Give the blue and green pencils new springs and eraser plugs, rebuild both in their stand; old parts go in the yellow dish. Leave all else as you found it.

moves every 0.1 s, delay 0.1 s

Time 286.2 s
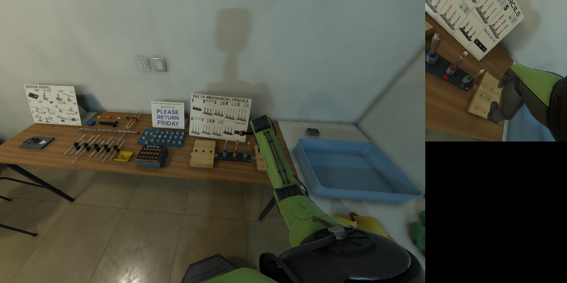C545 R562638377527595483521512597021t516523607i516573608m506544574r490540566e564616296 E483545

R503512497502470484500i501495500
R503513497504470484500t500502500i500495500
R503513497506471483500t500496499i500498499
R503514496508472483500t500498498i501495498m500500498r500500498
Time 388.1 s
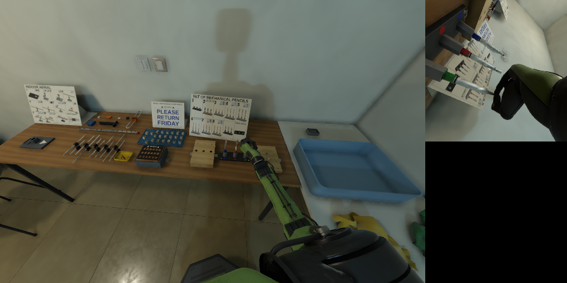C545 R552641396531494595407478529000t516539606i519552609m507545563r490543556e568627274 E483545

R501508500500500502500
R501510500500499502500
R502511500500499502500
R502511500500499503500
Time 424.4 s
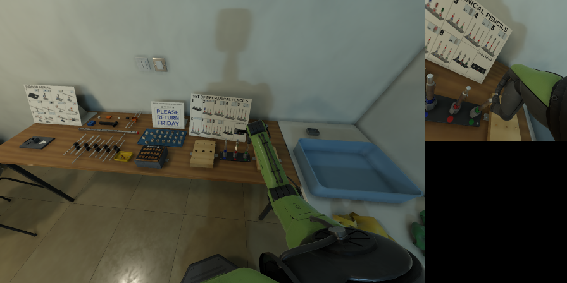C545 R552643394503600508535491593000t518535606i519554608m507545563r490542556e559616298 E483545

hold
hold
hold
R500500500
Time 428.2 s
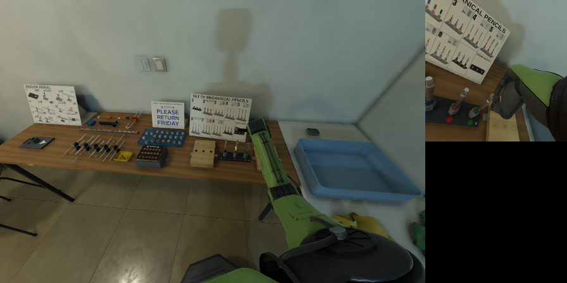C545 R552640394503600508535491593000t518538607i519552608m506543574r490540566e559616298 E483545

R500501500t500504500i500499500
R500505500t500500499
R500509500t500502498i500497498m500500499r500500498
R500509499500499500500m501500497r500500497
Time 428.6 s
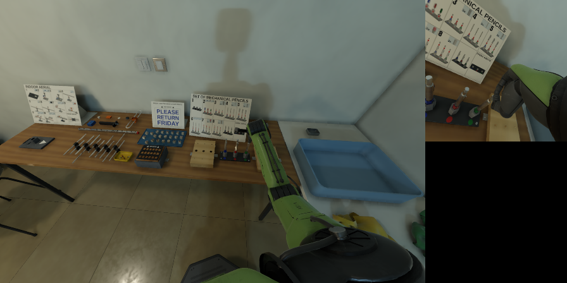C545 R552642394503600508535491593000t518539607i519552608m506543574r490540566e559616298 E483545

R500507500t501504498i501496498
R500508500t501506497i501494497m500500497r500500497
R500510500t501508496i501492496m500500497r500500497
R500512500499499500500m500500497
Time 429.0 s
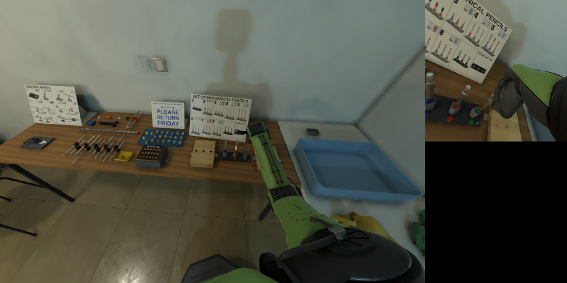C545 R552643395503600509534490593000t517540605i519551607m506543570r490541562e559617298 E483545

R501514499t501507497m500500497r500500497
Ri498494498m500500497
Ri498495499m500500497r500501497
Rm500500497
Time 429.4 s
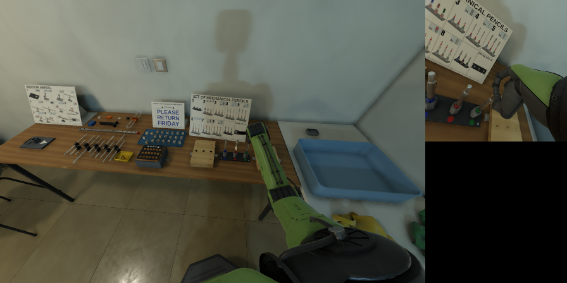C545 R552644395503599510534490594000t517541604i523549605m506543566r490541559e559617298 E483545

Rr500501498
Rm500501498r500501498
hold
Ri497496500m500501499r500501499
R502510500t500499504i496503504m500500502r500500502
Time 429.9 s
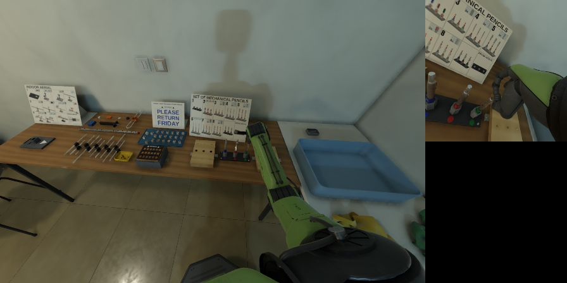C545 R552643395503599510534490594000t517541604i523549605m507544563r490542556e559617298 E483545

R502507500498501500500t499483510i494519510m500499507r500499505
R503504500t500472511i496532510m500498508r500499507
R503501499t499471510i496534509m500500508
R502499498t499468507m500500505r500499505
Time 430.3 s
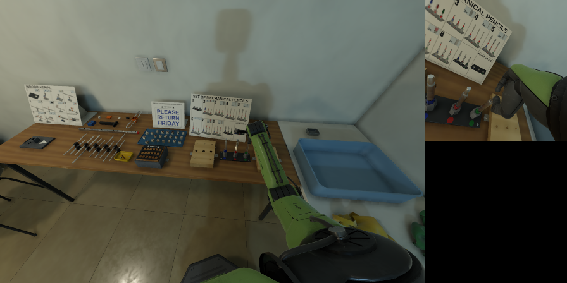C545 R552642395503600509534490593010t515532609i516571615m507543570r490541562e559616298 E483545

R501495499500501500500t499480503i499507501r500499504
R500487500t500494500i500501500
R500485500500501500500t501502500
R500481500500502500500t501504500
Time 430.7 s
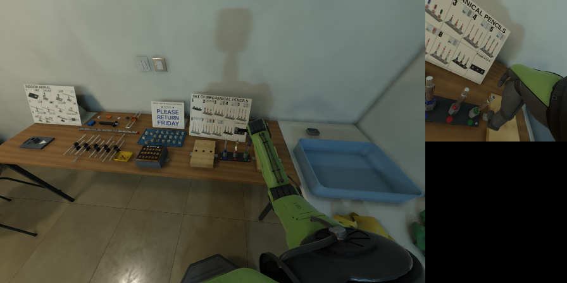C545 R552639394503600508535491593043t514506615i515585617m507543574r490540566e559616298 E483545

R501475500
R501464497500503500500
R503458492500505500500
R507467478500507500500
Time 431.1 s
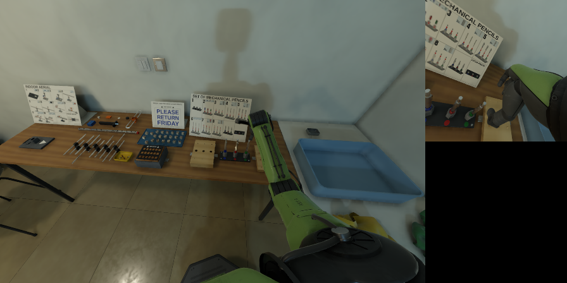C545 R553627393503600508539491592039t515509615i515584616m507543574r490540566e559613301 E483545

R512482467499510500500
R514494465499510500500
R512499470500509500500
R508501479499506500500
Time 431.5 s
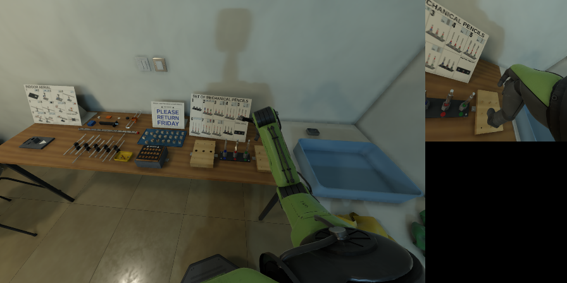C545 R557620381504600508551491586039t515509615i515584616m507543574r490540566e566613299 E483545

R505501487499504500500
R502500494
hold
hold
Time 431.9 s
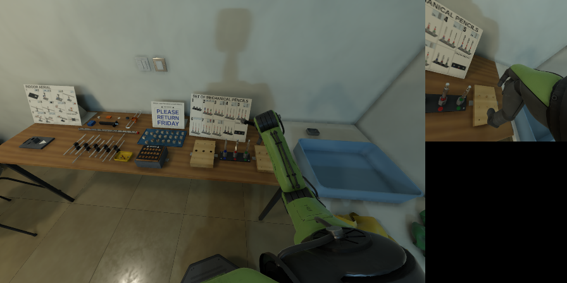C545 R559620376505600507555491583039t515509615i515584616m507543574r490540566e570614295 E483545

R500500500500500500500
hold
hold
hold
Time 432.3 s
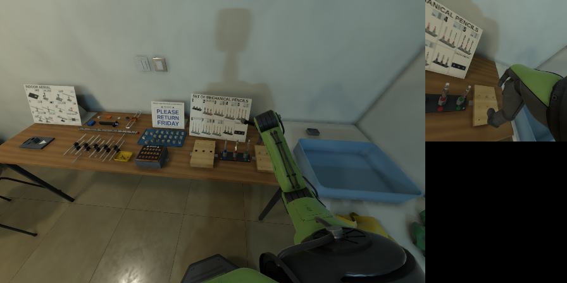C545 R559620376505600507555491583039t515509615i515584616m507543574r490540566e569614295 E483545

hold
hold
hold
hold
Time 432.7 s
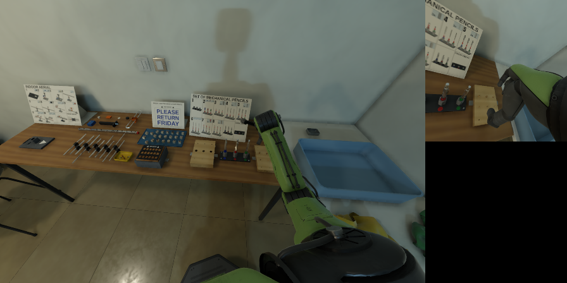C545 R559620376505600507555491583039t515509615i515584616m507543574r490540566e569614295 E483545

done
